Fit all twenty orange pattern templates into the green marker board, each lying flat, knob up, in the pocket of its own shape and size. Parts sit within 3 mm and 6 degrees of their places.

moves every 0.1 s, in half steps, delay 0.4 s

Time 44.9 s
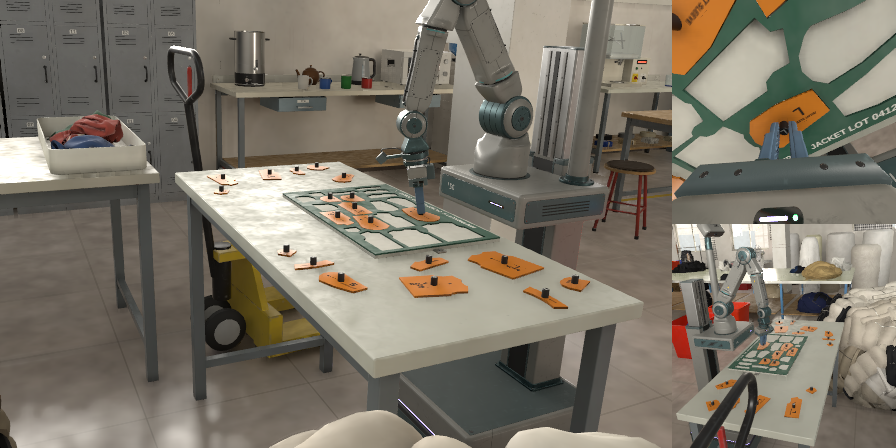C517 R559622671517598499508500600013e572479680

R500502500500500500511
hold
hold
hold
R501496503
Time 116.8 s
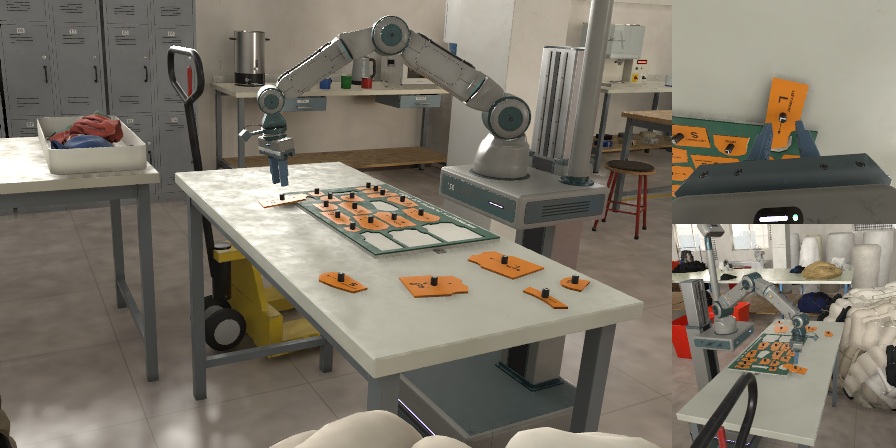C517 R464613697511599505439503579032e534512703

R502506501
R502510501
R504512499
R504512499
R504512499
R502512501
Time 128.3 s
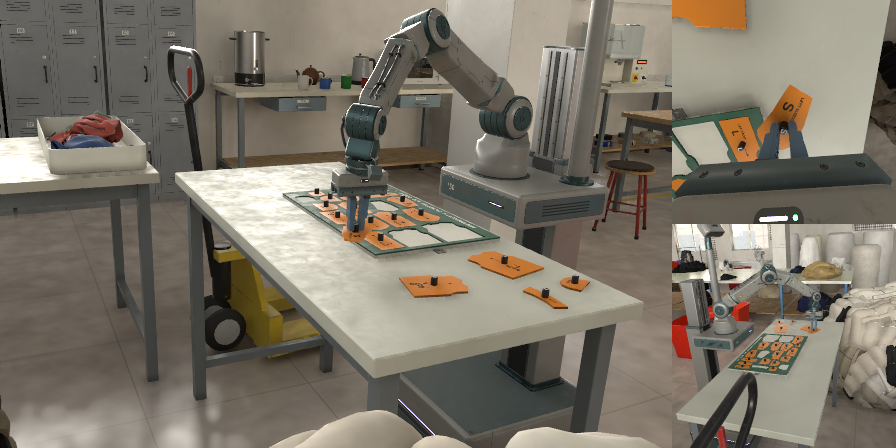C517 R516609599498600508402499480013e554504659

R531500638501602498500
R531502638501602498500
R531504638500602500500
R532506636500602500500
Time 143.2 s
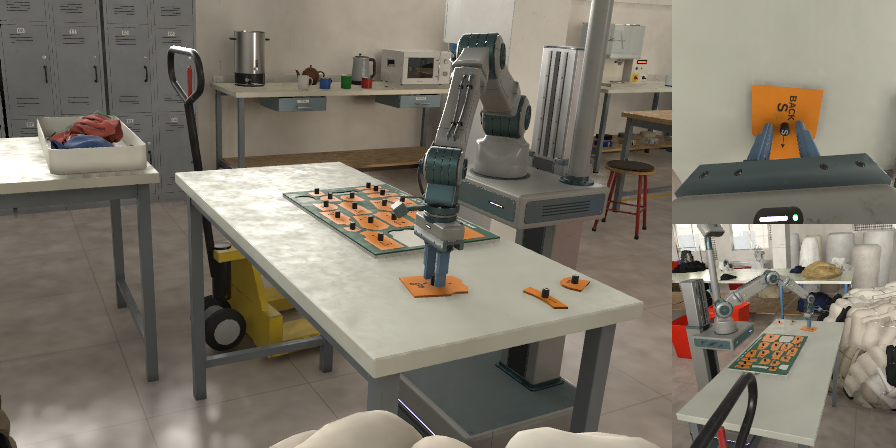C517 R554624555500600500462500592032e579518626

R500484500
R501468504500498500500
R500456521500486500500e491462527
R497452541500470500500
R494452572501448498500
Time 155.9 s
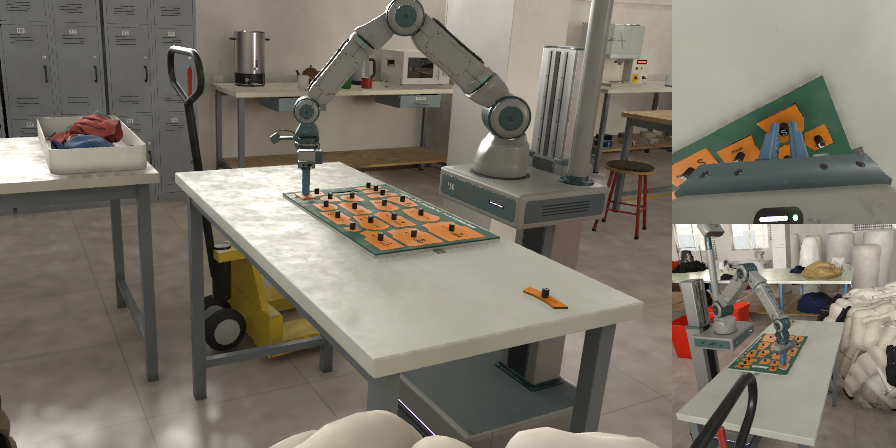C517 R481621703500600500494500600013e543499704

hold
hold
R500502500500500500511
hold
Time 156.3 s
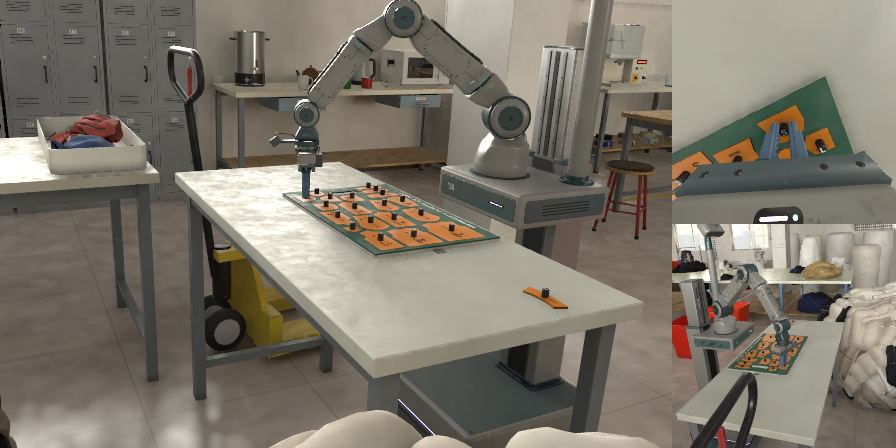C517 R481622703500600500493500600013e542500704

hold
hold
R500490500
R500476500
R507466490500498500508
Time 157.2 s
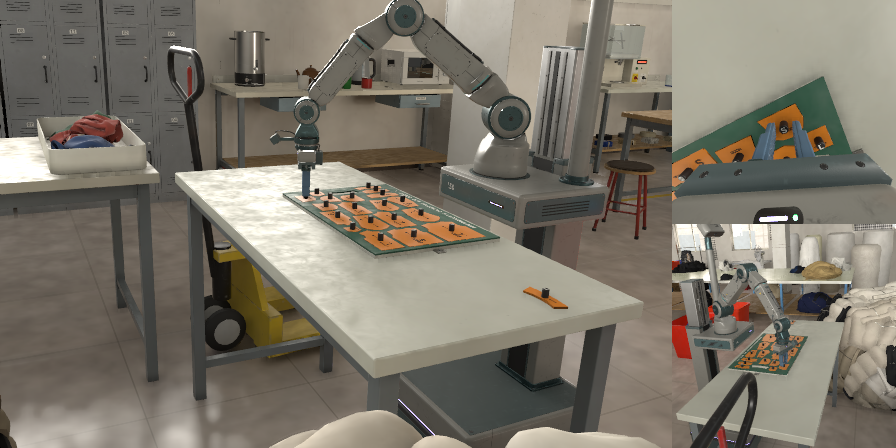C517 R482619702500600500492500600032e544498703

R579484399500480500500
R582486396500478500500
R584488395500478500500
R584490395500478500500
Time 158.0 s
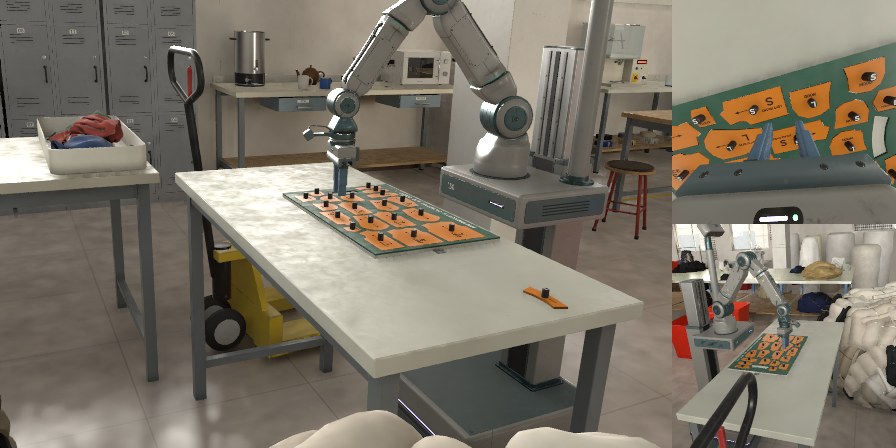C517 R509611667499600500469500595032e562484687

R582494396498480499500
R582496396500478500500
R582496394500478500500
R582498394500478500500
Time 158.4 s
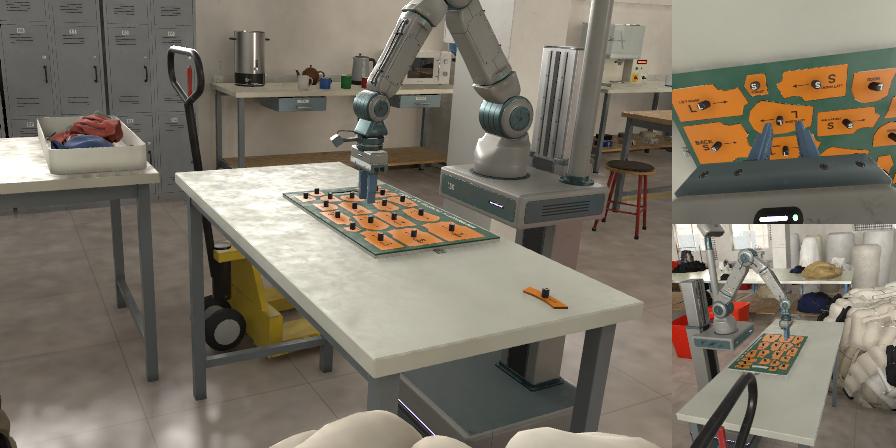C517 R526609646500600500454500589032e570481678

R582500394501480498500
R582502394500478500500
R582504394498478499500
R582504394498478499500
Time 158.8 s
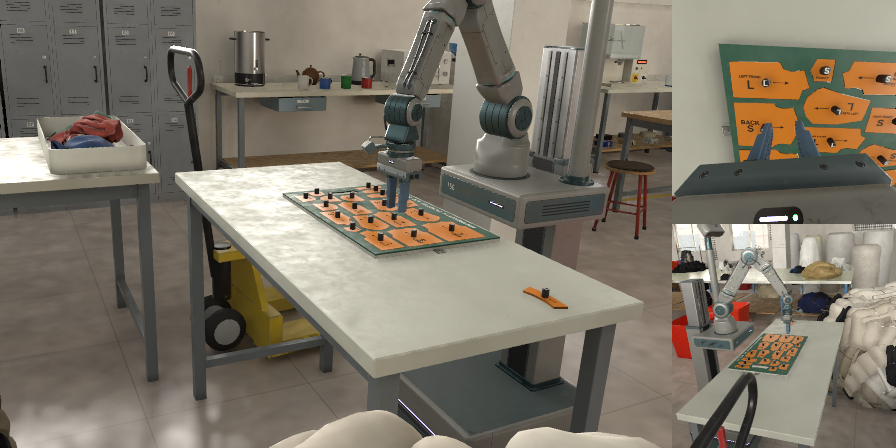C517 R541608627500600500443500582032e575481671

R582506394500480500500
R582506394500480500500
R582508394498478499500
R582508396498478499500
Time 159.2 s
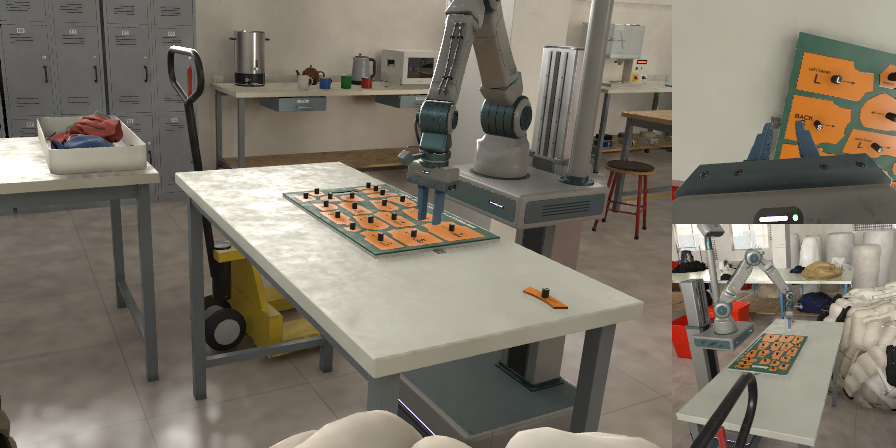C517 R558609606500600500431500573032e581483660

R582510394500478500500
R582510394500478500500
R582512394498478499500
R579510397498480499500e528560440
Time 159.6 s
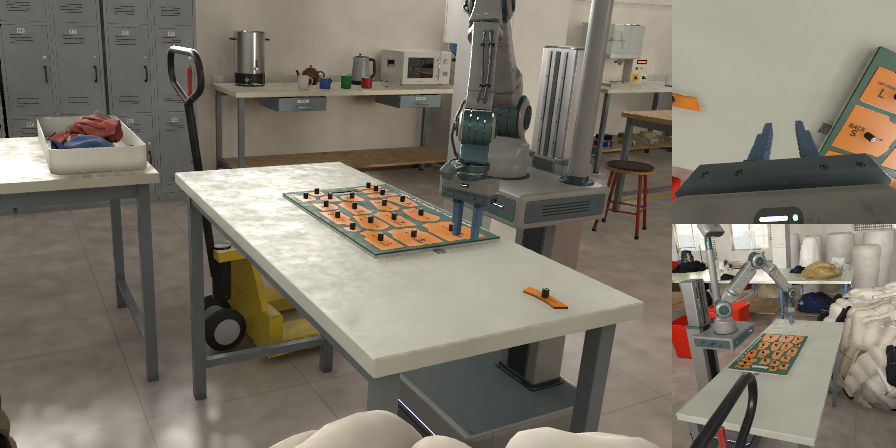C517 R577611581500600500420500560032e588491644

R575510402500482500500e529564442
R564514418500484500500e529560448
R550522436497486501500e526552458
R532522458497492501500
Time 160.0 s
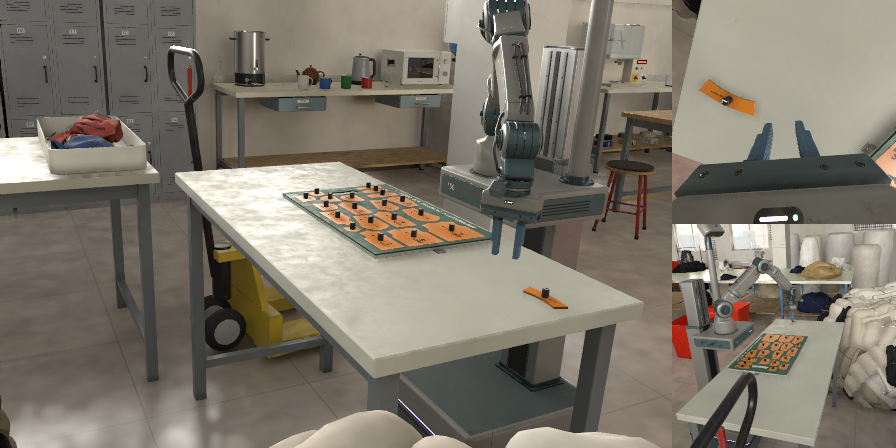C517 R592613563500600500413500549032e593499634

R516518478498496499500
R507508492
R501504498
hold
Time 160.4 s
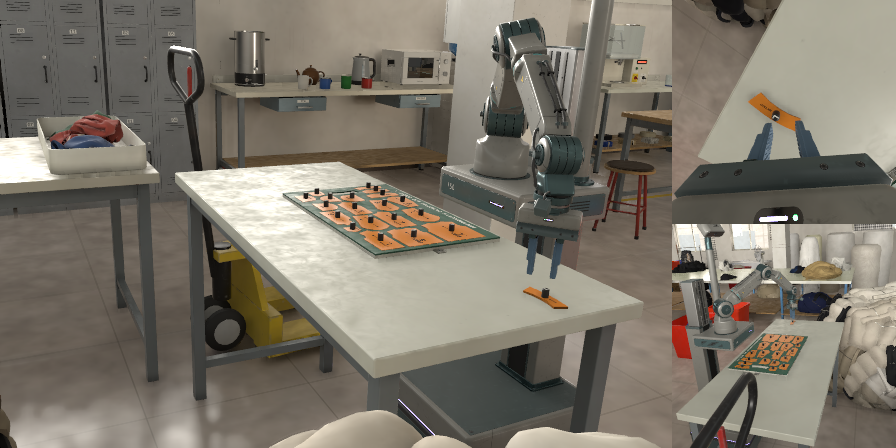C517 R605617546500600500408500539032e600513622

hold
hold
hold
hold
R499510502
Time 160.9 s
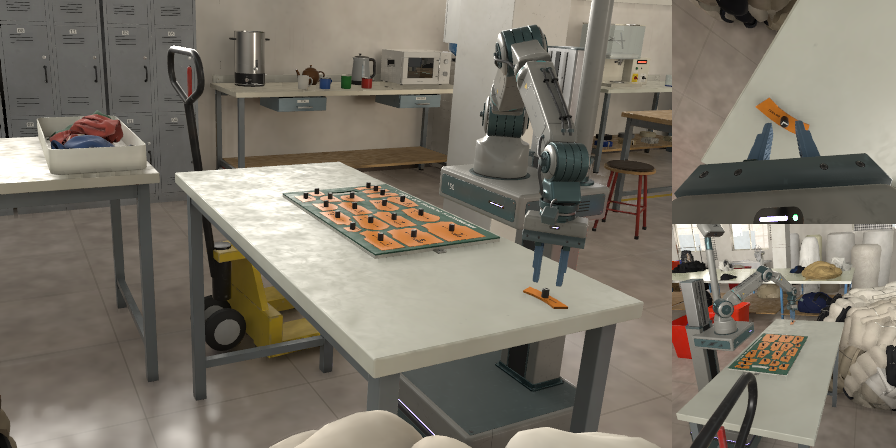C517 R606618545500600500408500538032e600515621

R499520502
R499528502
R499528502
R499520502
R500510500500500500468
R500502500
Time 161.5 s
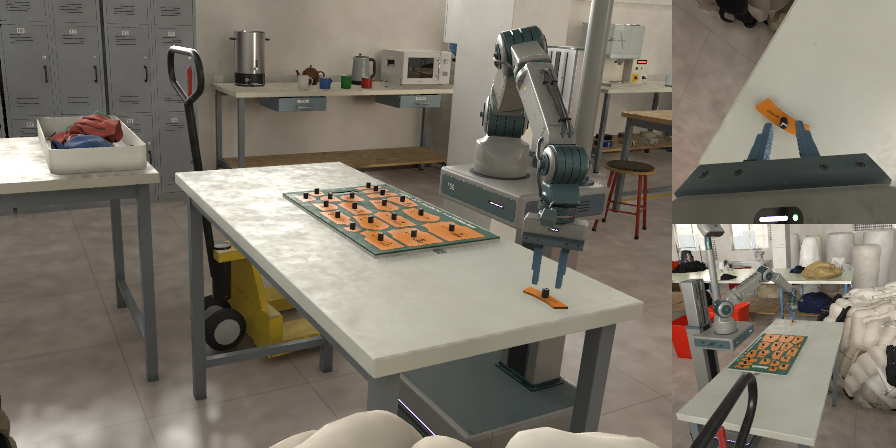C517 R606620545500600500408500538032e600516620

hold
hold
R500498500
R500484500
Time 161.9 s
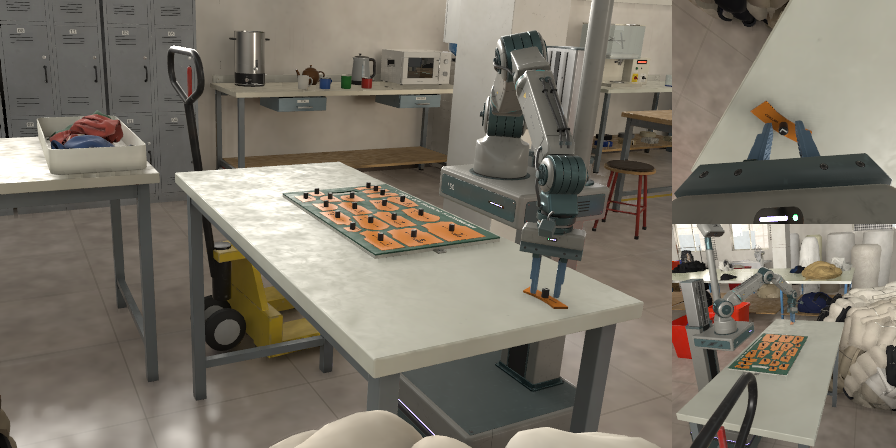C517 R606624545500600500408500538016e600518620

R499468504
R489456520500504500500
R478452541500510500500
R460452571500518500500
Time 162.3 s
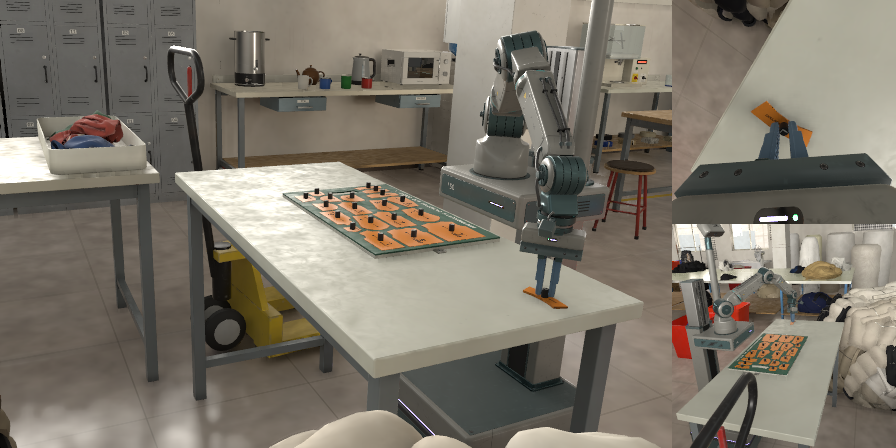C517 R606624545500600500408500538013e600517620

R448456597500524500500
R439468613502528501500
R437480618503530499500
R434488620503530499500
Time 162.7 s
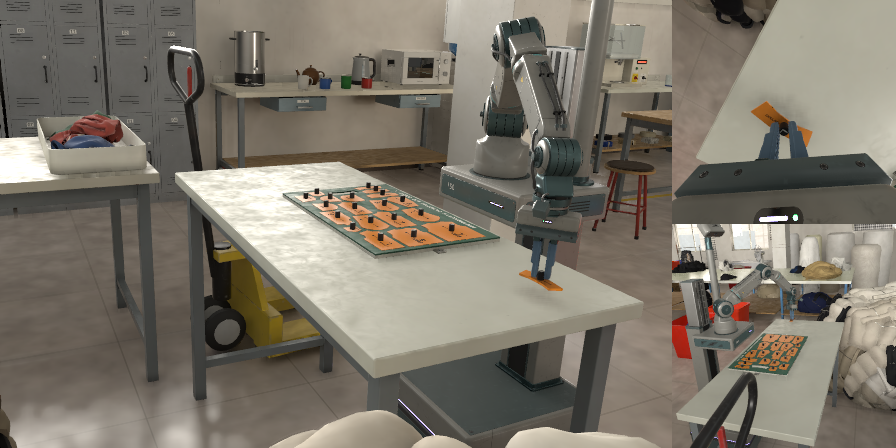C517 R603615551500600499409500542013e599510624

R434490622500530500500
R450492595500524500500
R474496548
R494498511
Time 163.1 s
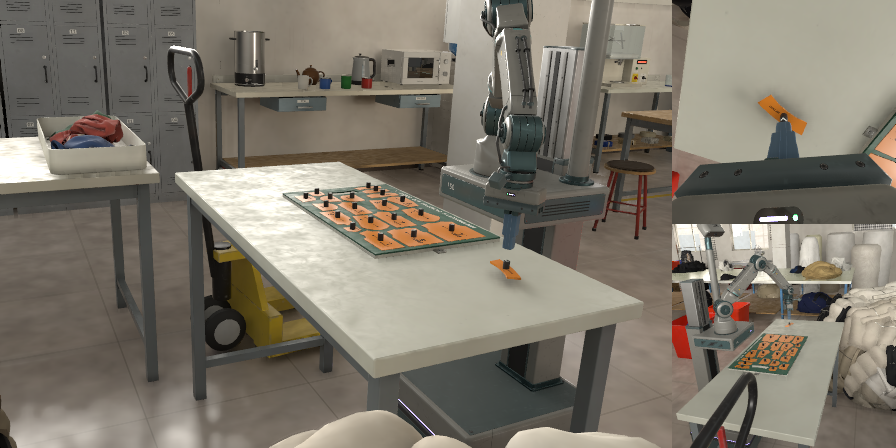C517 R591610573500600500420500559000e595494638

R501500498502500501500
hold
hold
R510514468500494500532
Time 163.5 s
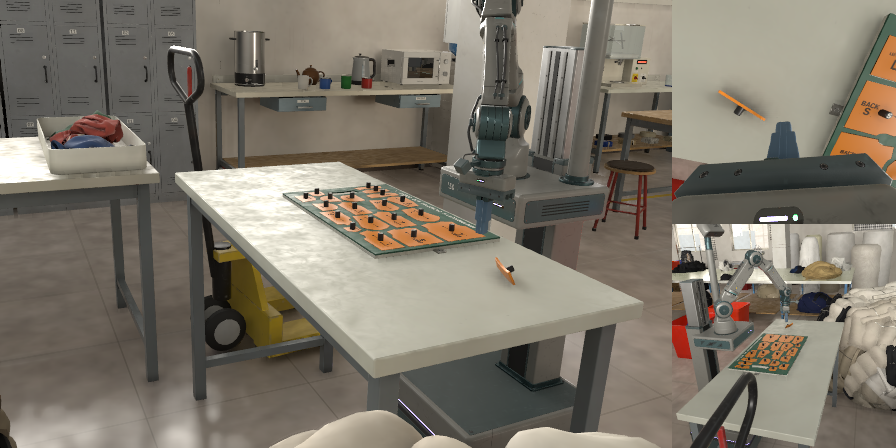C517 R582608589500600499428501570000e592486649

R523528436500488500500
R529542415500484500500
R529546417500484500500
R520534443500490500500
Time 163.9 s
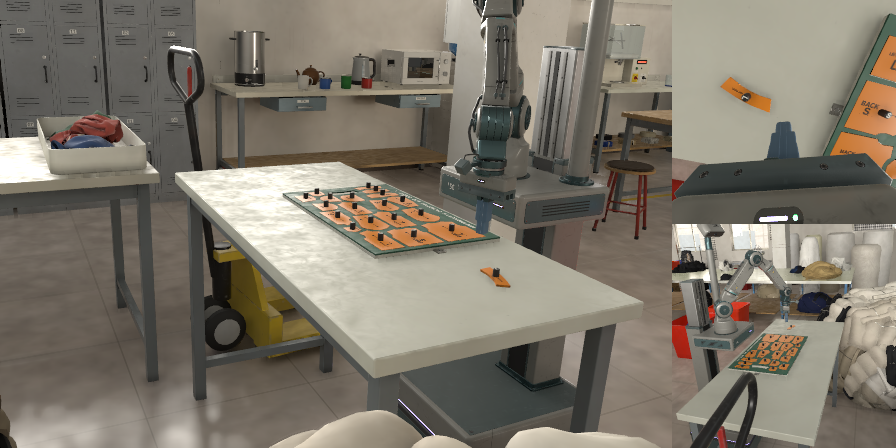C517 R583609587500600500427500569015e592487648

R510520470500496500500
R503504490
hold
R500500500
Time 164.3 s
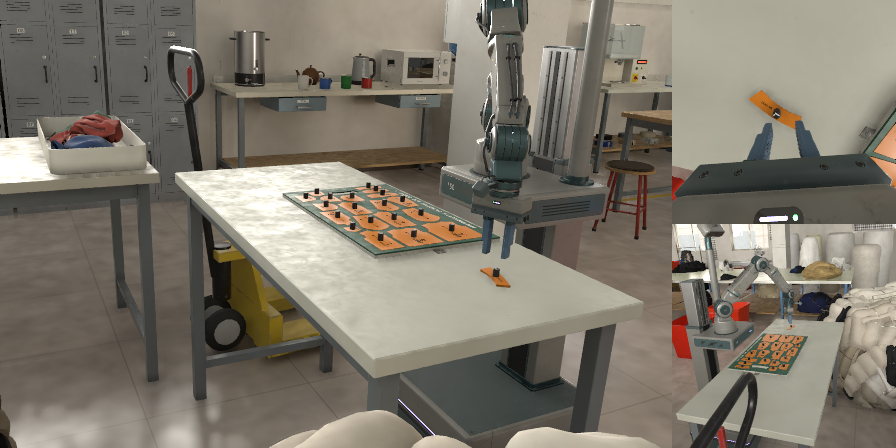C517 R588616572500600500421500562032e593495637

hold
hold
hold
R497510501500498500500
R495520503
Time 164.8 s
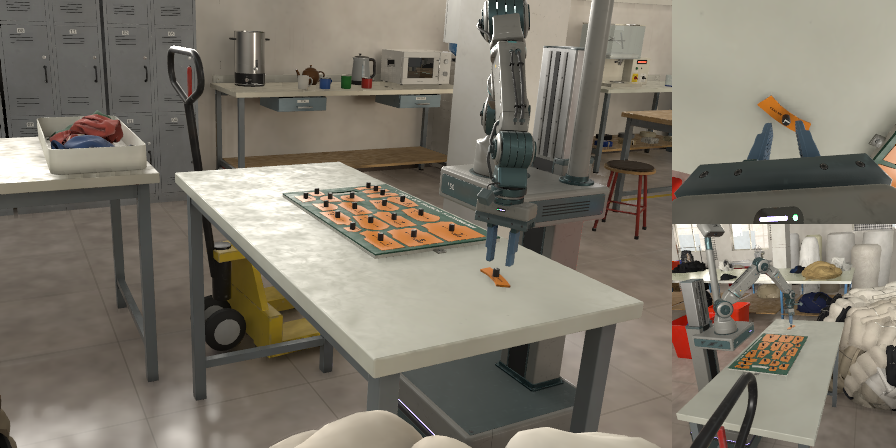C517 R589618570500600500421500561032e593499634

R495528503
R496526501
R500520500
R500510500
hold
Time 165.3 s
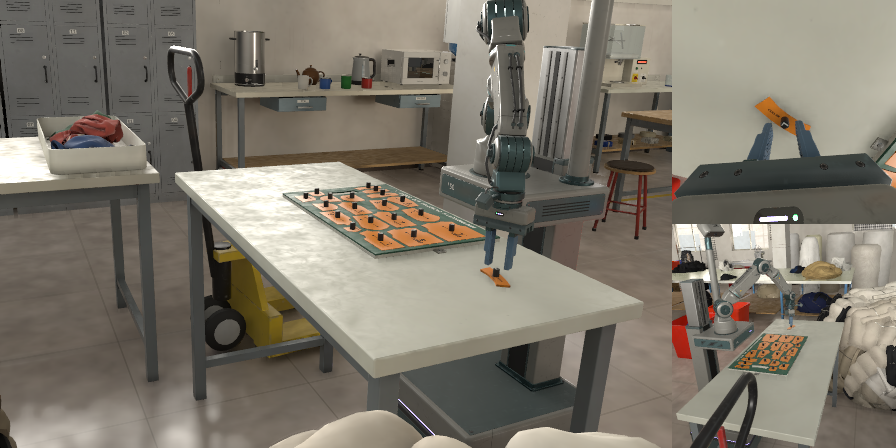C517 R588621570500600500420500560032e592501633

hold
R500500500498500499468
hold
R500500500500500500500
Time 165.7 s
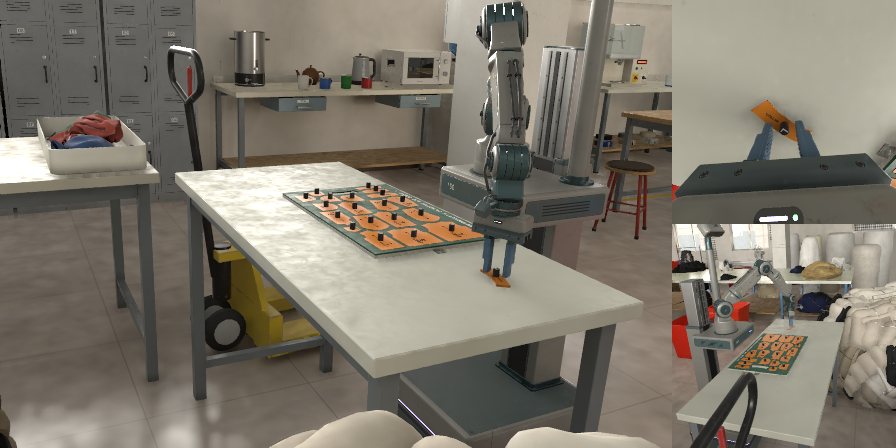C517 R588624570500600500420500560032e592502632

hold
hold
hold
hold
hold
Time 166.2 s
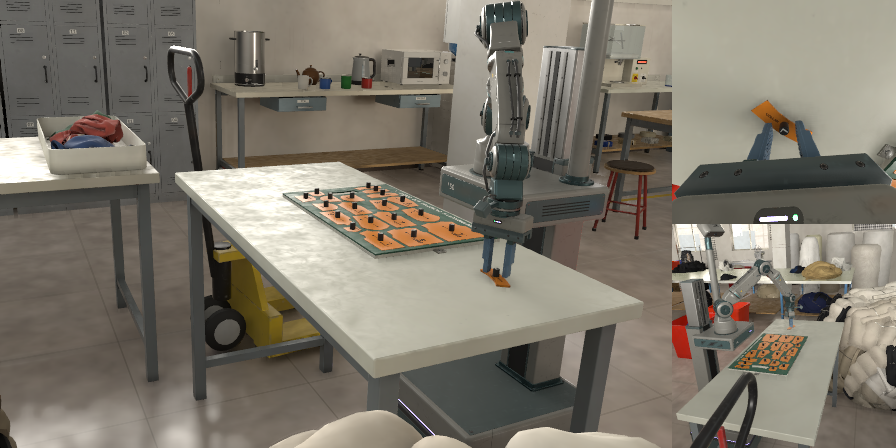C517 R588624570500600500420500560032e592502632

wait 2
R500484500
R499468504
R489454520500504500500
R478452541500510500500
R463452570500518500500
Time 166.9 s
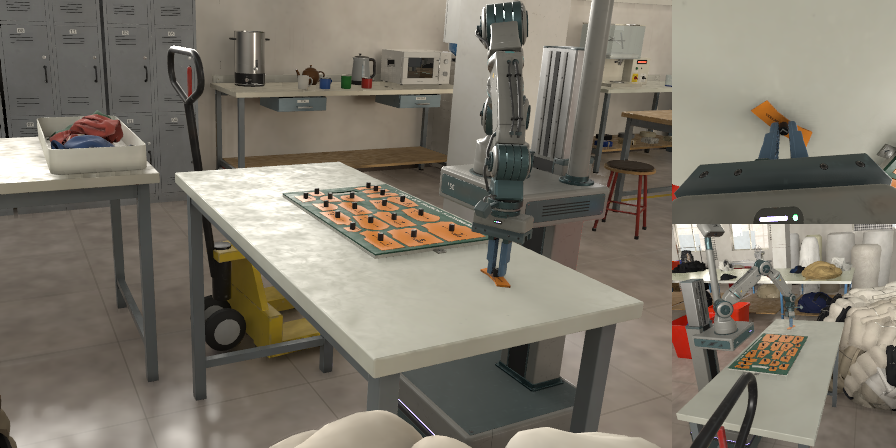C517 R588624570500600500420500560013e592502632

R450458595500524500500
R443470612500526500500
R439480619500528500500
R438488621503530499500
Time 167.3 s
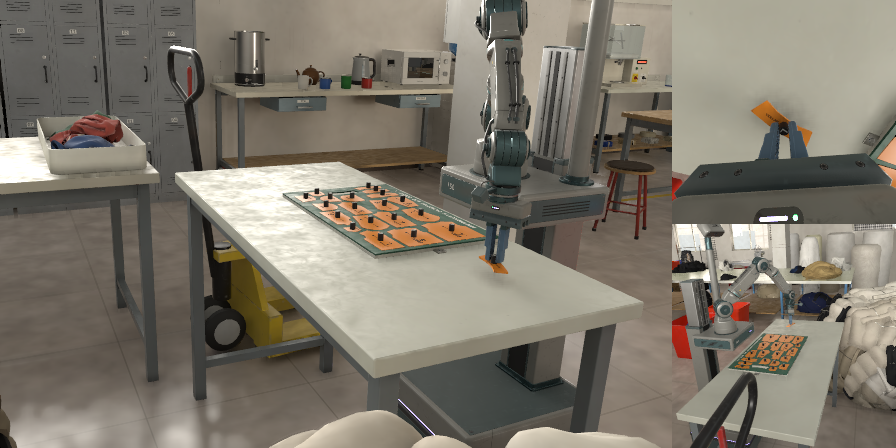C517 R586616574500600500422500563013e592496637

R439490619503530499500
R439492619502528501500
R439492619500528500500
R441492620500528500500
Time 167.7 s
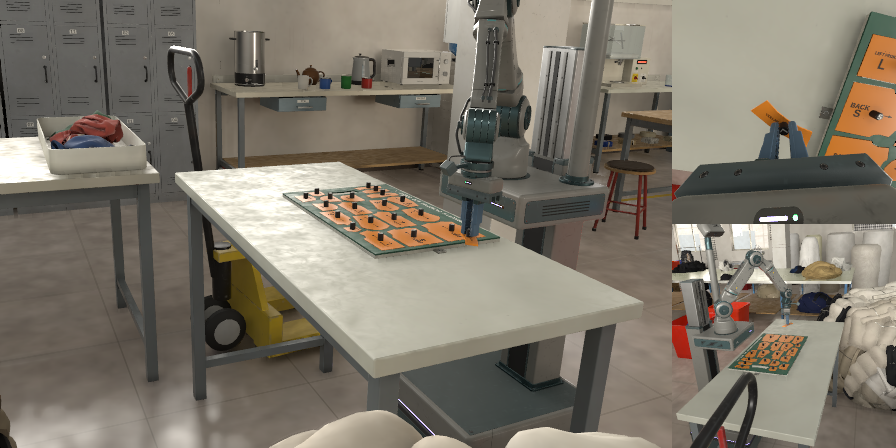C517 R573609598500600499436501577013e589483655

R439494619500530500500
R439496619502530501500
R439498619502530501500
R439500619500528500500
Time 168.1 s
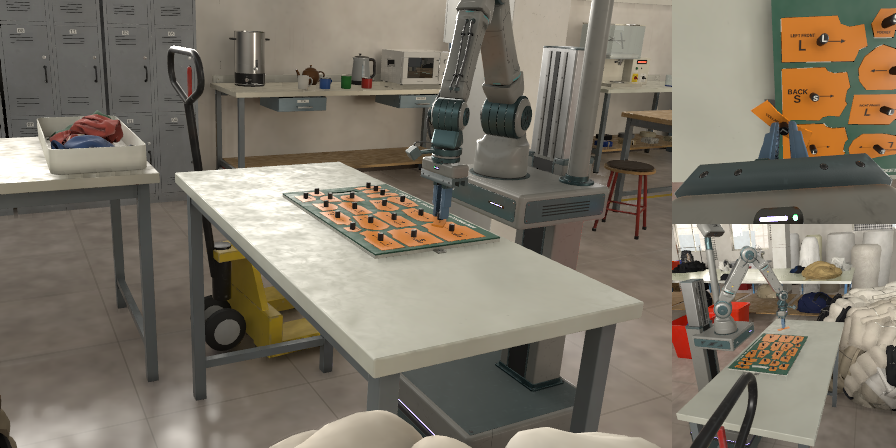C517 R562608619500600500451500587013e587478665

R439502619500528500500
R439502617500528500500
R439504617502528501500
R439506617502530501500
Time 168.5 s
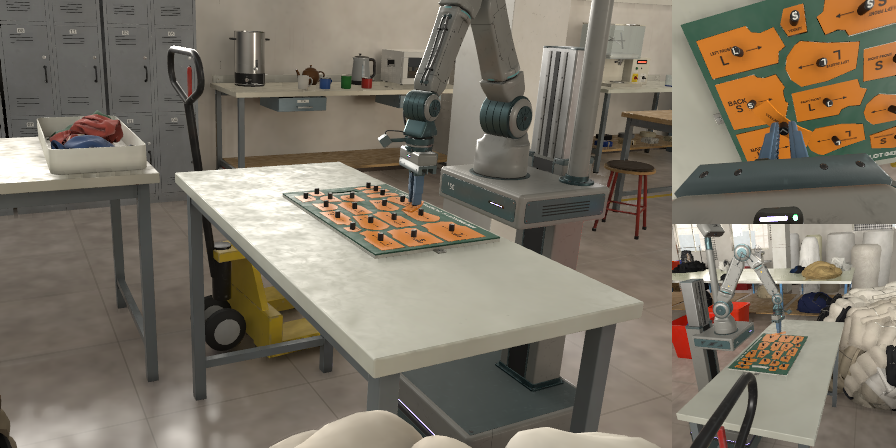C517 R548607646500600500473500596013e583474679

R437506618500530500500
R437508618500528500500
R437508618500528500500
R439510617502528501500
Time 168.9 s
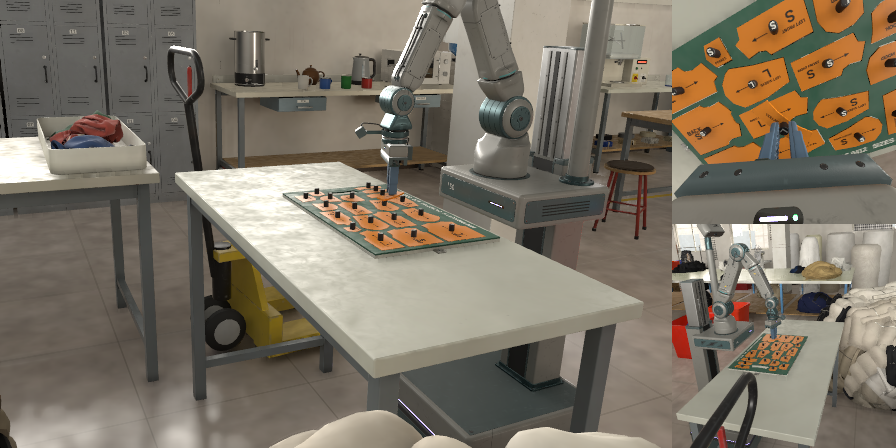C517 R537608667500600499490501599013e579474686

R439510617502530501500
R441512611502528501500
R446512602500526500500
R457518581500518500500
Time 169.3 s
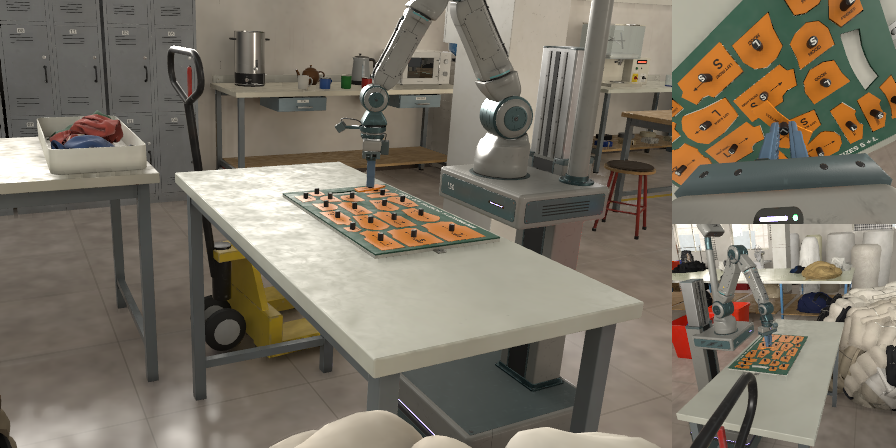C517 R524609692500600499510501599013e572476696

R468524559500514500500
R483530534502508501500
R491532516
R496526505
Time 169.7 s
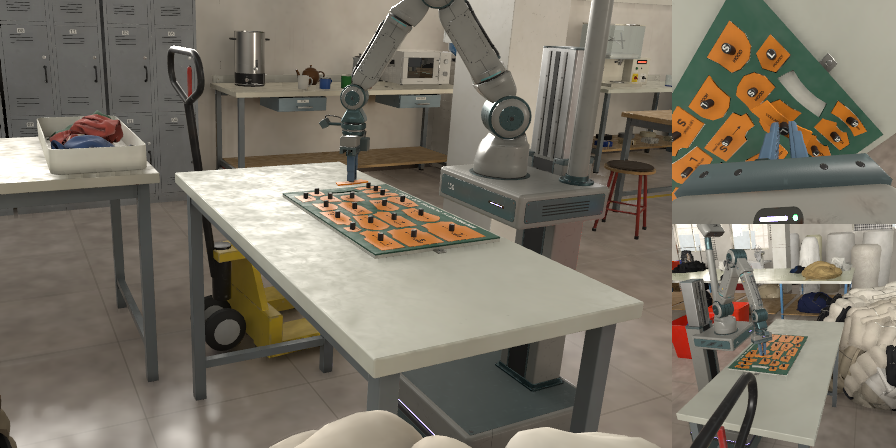C517 R512612714500600500530500596013e563481704

R499520502500502500500
R500510500
hold
hold
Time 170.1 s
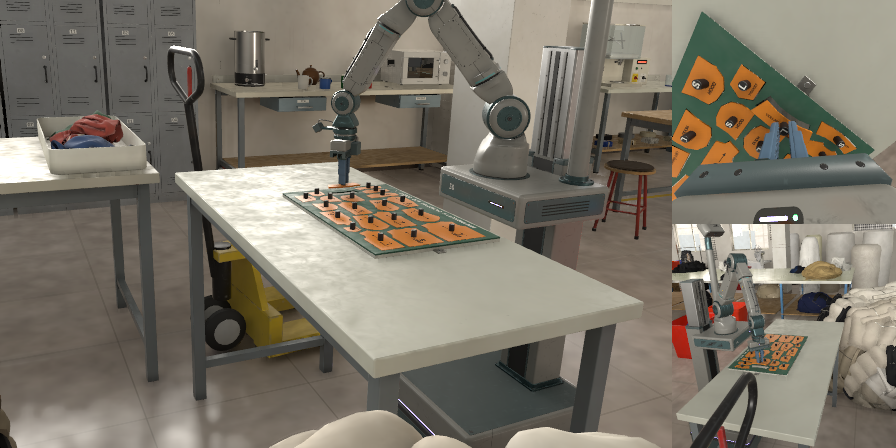C517 R507618723500600500536500593013e555487709

hold
hold
R502502501
R504506501
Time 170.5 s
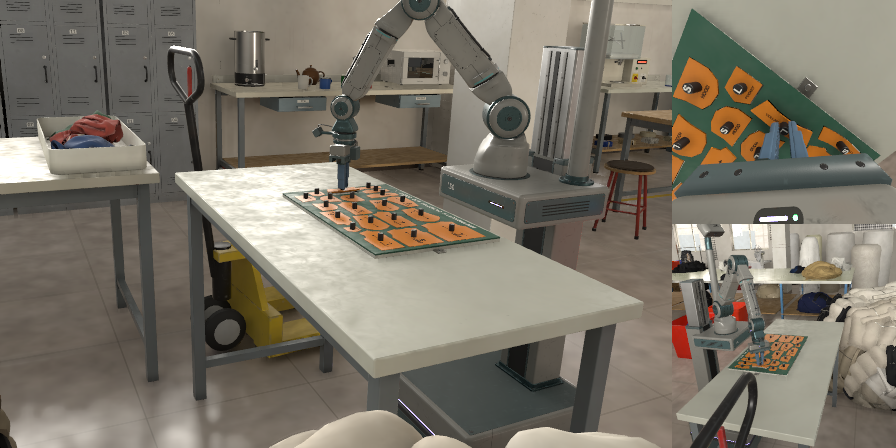C517 R507620723500600500537500593013e554488709

R503510499
R501510498
R500508500
R500506500
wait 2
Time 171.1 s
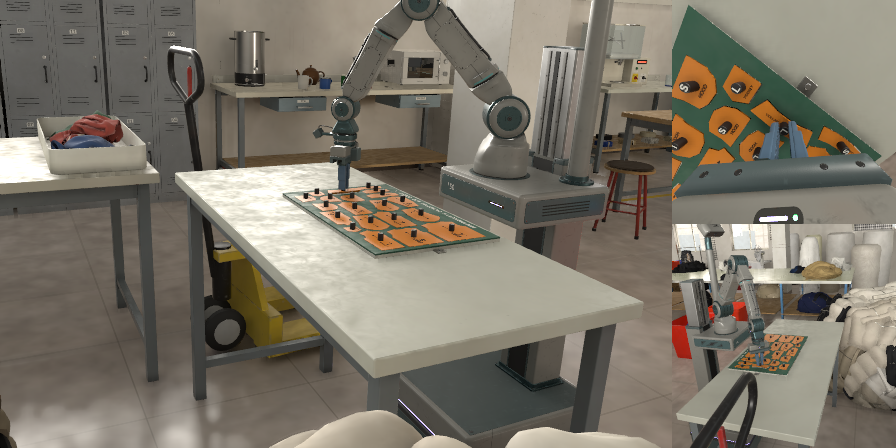C517 R508621723500600500537500593013e554489709

R500502500500500500511
hold
hold
hold
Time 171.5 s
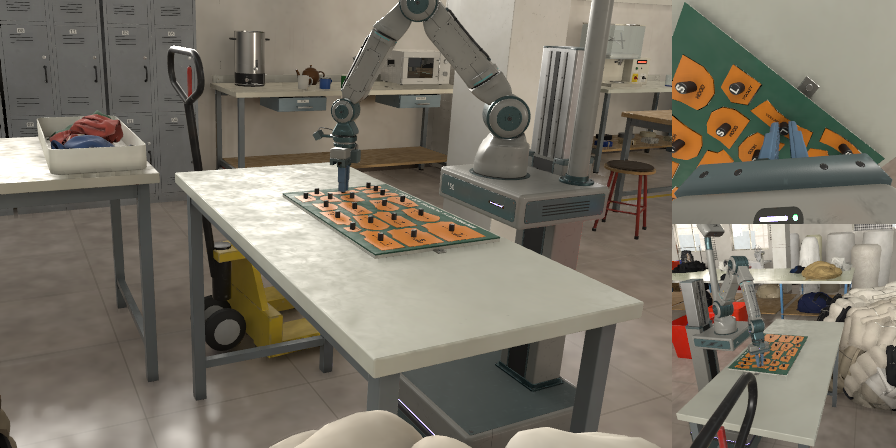C517 R508622723500600500537500593013e553489709

R500490500
R500476500
R509448499500500500508
R527416496
